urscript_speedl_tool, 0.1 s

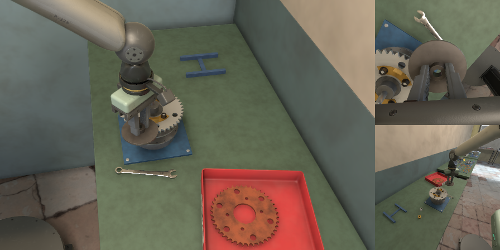R -83 607 567, 0 100 0, -61 0 -79, 22. Camera 777, 3 73 69, 100 -4 0

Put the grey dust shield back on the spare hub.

speedl(in_tool([-0.104, -0.200, -0.073, -0.02, 0.02, -0.26]), a=5)
rq_move(254)
